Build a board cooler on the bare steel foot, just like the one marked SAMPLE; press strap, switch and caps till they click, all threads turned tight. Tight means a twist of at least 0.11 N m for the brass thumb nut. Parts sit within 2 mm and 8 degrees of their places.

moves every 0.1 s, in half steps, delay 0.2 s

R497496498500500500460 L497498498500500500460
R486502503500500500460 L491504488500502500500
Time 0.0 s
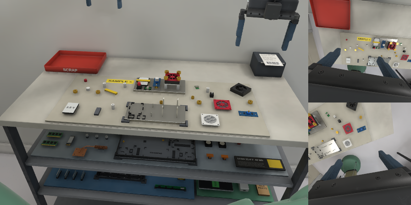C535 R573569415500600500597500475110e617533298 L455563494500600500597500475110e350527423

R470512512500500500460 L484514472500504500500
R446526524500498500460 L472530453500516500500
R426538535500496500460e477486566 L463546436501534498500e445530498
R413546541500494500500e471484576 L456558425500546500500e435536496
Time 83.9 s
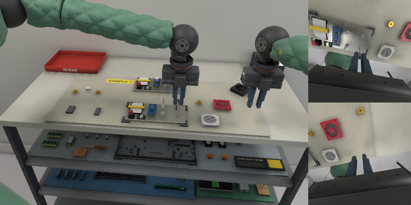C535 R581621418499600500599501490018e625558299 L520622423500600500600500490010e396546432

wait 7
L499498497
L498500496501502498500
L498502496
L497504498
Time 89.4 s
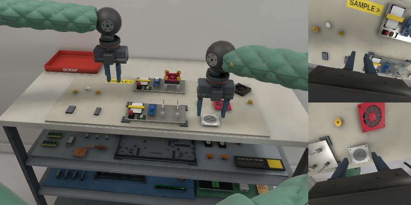C535 R549633422500600500599500490070e619555318 L461619456501600500599499489026e340548428

L406528549e444530485
L419534543e458528489
L433538535
L456536523
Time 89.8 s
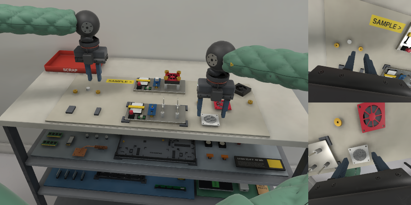C535 R549633422500600500599500490070e619555318 L441625467500600500599499489026e324553424

L478528510
L492516502
hold
hold
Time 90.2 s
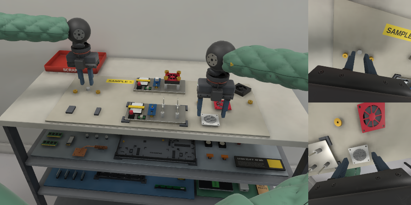C535 R549633422500600500599500490070e619555318 L433633472500600500599500489026e318557422

hold
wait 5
R499508497 L497508501
R499518497 L497520501
R498522499 L498524499
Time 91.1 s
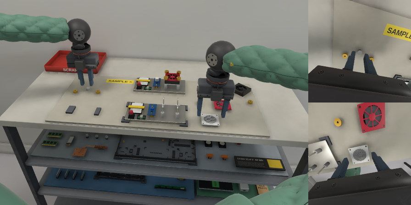C535 R549633422500600500599500490070e619555318 L434633472500600500599500489026e318558422

R498514499 L500518500
R498506499 L498512499
R498502499 L498506499
R498500499
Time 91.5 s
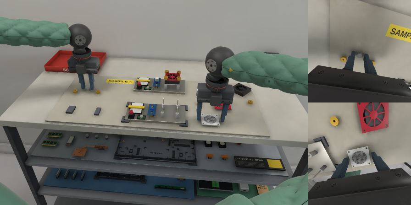C535 R549638421500600500599500490070e619557319 L434638472500600500599500489026e318560423

hold
hold
R498496499500500500477
hold
hold
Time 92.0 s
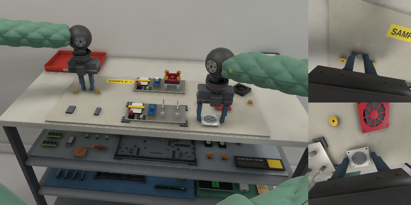C535 R549639422500600500599500490070e619557319 L434639472500600500599500489026e318561423

hold
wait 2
R494480499
R488460500e492484514
R466442506e484472528
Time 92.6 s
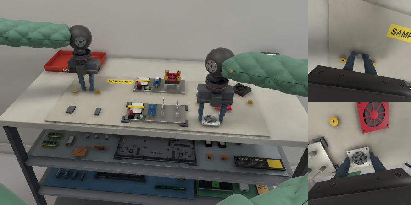C535 R549638422499600500599501490059e619557319 L434639472500600500599500489026e318561423

R444434511e473464545
R427438517e465464558
R418444521e460466567
R411456521e456472574
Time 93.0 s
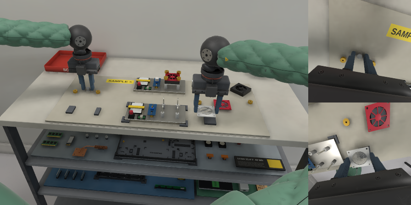C535 R543628423500600500599500490059e616552322 L434638472500600500599500489026e318561423

R409468520e453476575
R415486517e455486571
R431498515e461494563
R455510508 L499496497
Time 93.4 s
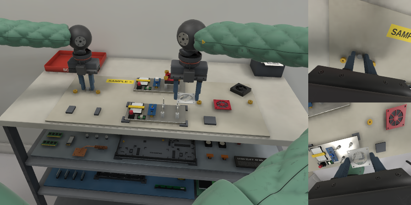C535 R525619428500600500599500490059e608544335 L434639472500600500599500489026e318561423

R480518502
R494518499
R499512497
R501508498
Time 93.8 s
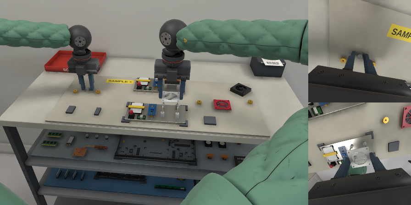C535 R514621430500600500599500490059e603543343 L433639472500600500599500489026e318561423

hold
R498500499
hold
hold
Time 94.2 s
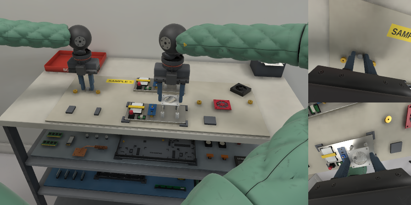C535 R514624430500600500599500490059e603545343 L433639472500600500599500489026e318561423

hold
hold
R501498498
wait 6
R501498498
hold
hold
R499496497
hold
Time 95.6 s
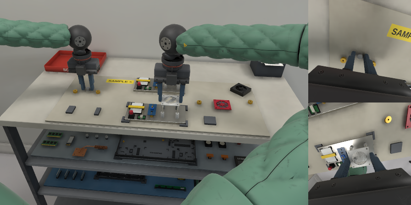C535 R514624430500600500599500490059e603545343 L433639472500600500599500489026e318561423

R499498497500498500500
R501500498
R501504498
R501506498
R499504497
R499500497
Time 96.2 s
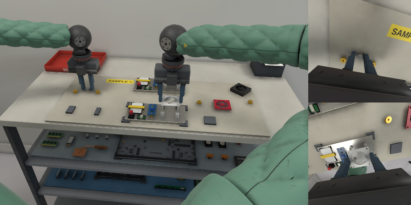C535 R515625430500600500600500491059e604545343 L433639472500600500599500489026e318561423

R499500497
R499502497
hold
hold
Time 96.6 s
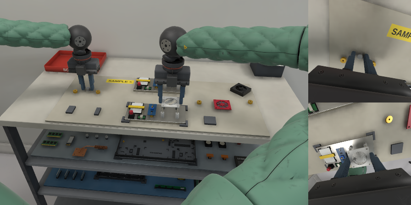C535 R515626430500600500600500491059e604546343 L433639472500600500599500489026e318561423

hold
R498506499 L499498497500500500480
R498518499
R501526498e493512516
R501526498
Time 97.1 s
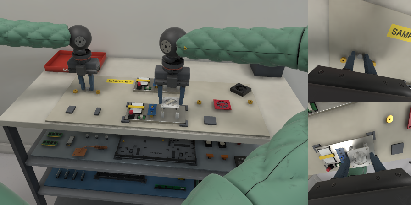C535 R515627430500600500600500491059e604546344 L433639472500600500599500489026e318561423

R499516497
R499508497
hold
hold
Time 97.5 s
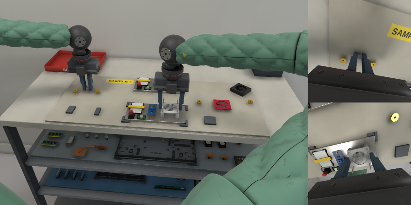C535 R515632430500600500600500491059e603548345 L433639472500600500599500489015e318561423

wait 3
L501496498
hold
L501496498
hold
hold
R501500498501500498511
hold
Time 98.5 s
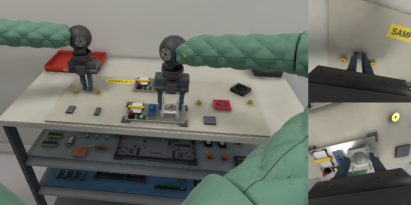C535 R515632430499600500600501491059e604548345 L434639472500600500599500489015e319561423

hold
hold
R499486497 L503488495
R499464497 L512472491
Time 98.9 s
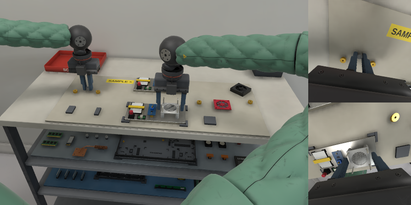C535 R515633430500600500600500491070e604548345 L434639472500600500599500489015e319561423

R510444503500504500500 L530458481e529484510
R531434514500510500500 L554452464e546476516
R555442528500516500500 L574454453e559480521
R579456540500522500500 L584460448e574480525
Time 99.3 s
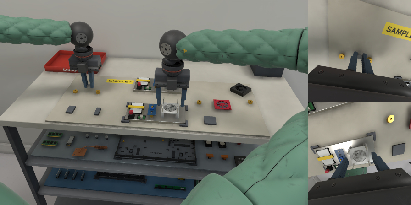C535 R515627431500600500599500490070e604546343 L437634470500600500599500489015e320558424

R592474548500528500500 L587470447e576482524
R596486550500528500500 L588476445
R594494549500528500500e502512504 L587478444
R596498550500528500500e500512507 L588480443
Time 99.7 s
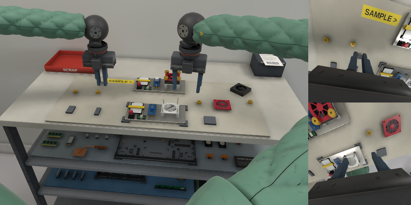C535 R531617439500600500597500474070e606544338 L454626460500600500599500489015e333552427

R596502550501528498500e497514512 L587484444
R596510550501528498500e496522519 L587488444
R595514552501528498500e493522524 L588492443
R593516551501528498500e490522529 L587496444
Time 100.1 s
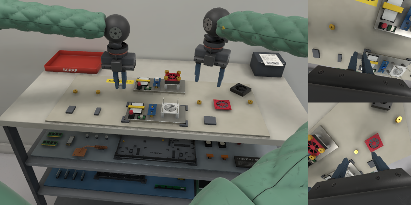C535 R551618450499600499589501455070e608546337 L473623449500600500599500489015e348548431

R593522551501528498500e488524532 L582504449
R591528550501528498500 L571512454
R583532545501526498500 L551518465
R568536538501522498500 L528520480
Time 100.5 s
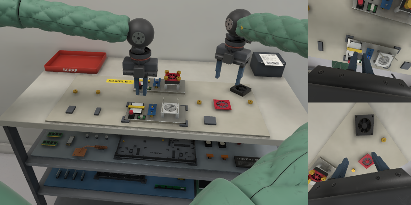C535 R572622461499600499578500437070e607549339 L492623437500600500599500489015e367547433

R549534527501514498500 L511516490
R528530516 L501514494
R510520506 L498510496
L498506499
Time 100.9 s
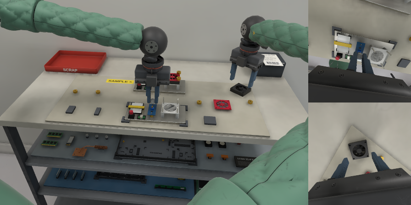C535 R588630469499600499567500426070e606555344 L499627432500600500599500489015e374549434

L498500499
hold
hold
hold
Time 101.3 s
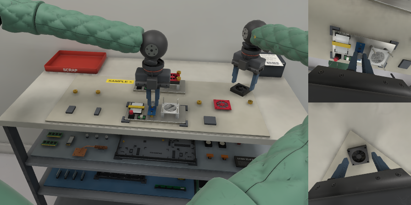C535 R590633470499600500567500426070e606556345 L500629432500600500599500489015e375550434

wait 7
L496498500
hold
L497496498
hold
R497494498
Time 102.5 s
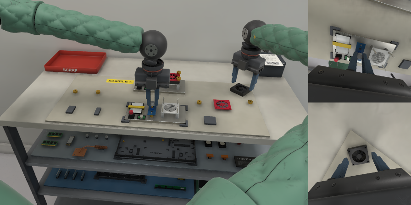C535 R590633470500600500567500426070e606556345 L499629432500600500599500489015e374550434

hold
hold
hold
hold
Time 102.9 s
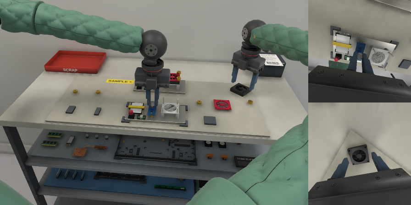C535 R590633470500600500567500426070e606556345 L499629432500600500599500489015e374550434

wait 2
R496508500 L497498498e511506502
R496520500 L497500498500498500500e511506502
R496522500 L498504499e512510503
R498516499 L498506499
R497510498 L497506498
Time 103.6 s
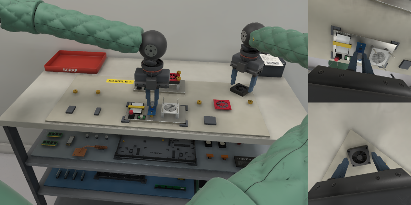C535 R589636470500600500567500426070e606557346 L499629432500600500600500490015e375549434

R497504498 L497506498
R497500498 L498506499
L498504499
L498506499
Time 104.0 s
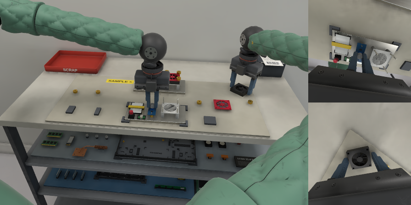C535 R589639470500600500567500426070e606559346 L499631432500600500600500490015e375550434

L498508499
R498496499 L498510499
L498512499
hold
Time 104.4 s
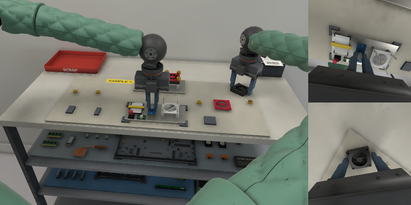C535 R589639470500600500567500426070e606559346 L499632432500600500600500490015e375551434

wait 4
L498504499
L498500499
L498498499
hold
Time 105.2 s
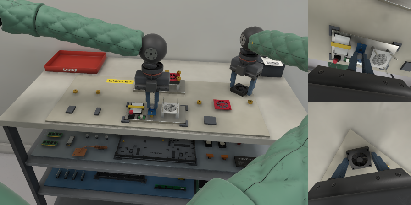C535 R589639470500600500567500426070e605559346 L499632432500600500600500490015e375551434

hold
R498496499500500500477 L498498499500500500513
R498496499
hold
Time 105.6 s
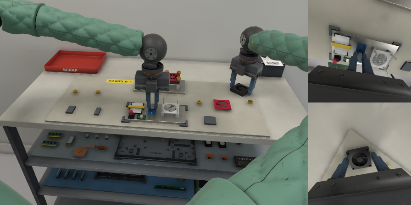C535 R589639470500600500567500426070e606559346 L499632432500600500600500490015e375551434

hold
hold
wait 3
R486478492 L497476498
R472458484500496500500e493486503 L494458499
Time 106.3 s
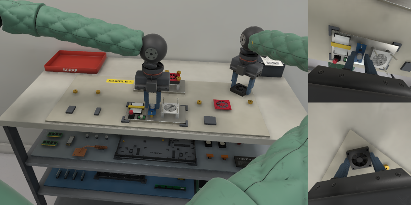C535 R589639470499600500567500426059e606559346 L499632432500600500600500490028e375551434

R446444470501486498500e497478498 L478450510500490500500
R423444457500476500500e501480491 L455456525500478500500
R407452449500470500500e501482491 L429466541500460500500e441488493
R404460450499470502500e499486495 L411482552500446500500e429492490
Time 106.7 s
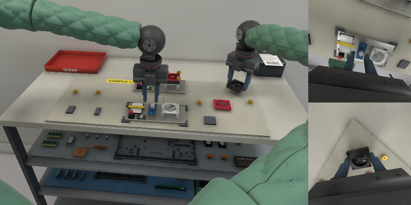C535 R581631466500600500572500431059e606555343 L496624434500600500600500495028e373548433

R402464449499470502500e498488499 L404492559500440500500e423498489
R402468446499472502500e496490502 L403498558500440500500e424506490
R400472445500472500500e494490506 L404504557500440500500e427510489
R400476445500470500500e491490511 L404510557500440500500e431512487
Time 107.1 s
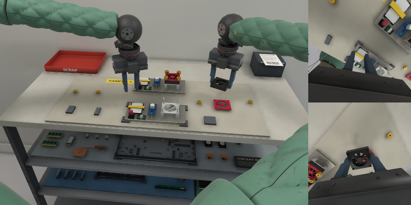C535 R561623455500600500585500448059e608549339 L478621445500600500594500534028e356544431

R398478444497470501500e488490516 L403516558500440500500e434516486
R398480444497470501500e486492520 L406522556502442501500e440520488
R397484446499470502500e484492523 L415528549502446501500e452522490
R399490447499470502500e482492526 L430534540500454500500e465524493
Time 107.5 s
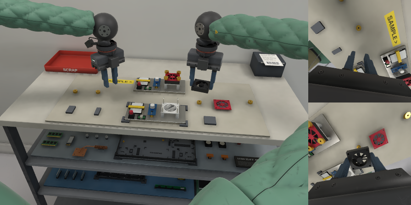C535 R540619444500600500595500467059e607545337 L458624458501600500570500571028e339545427

R405498448499474502500 L453534528500472500500
R421506457500480500500 L476528513
R444514469 L491514504
R471520483 L498502499
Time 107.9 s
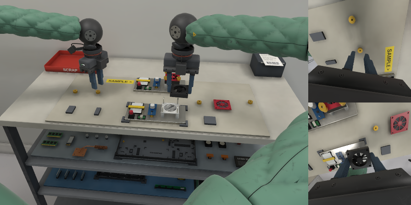C535 R520618433500600500599500487059e605543340 L445632466500600500549500587028e328548424

R489518491
R496512495
R499506497
R498504499
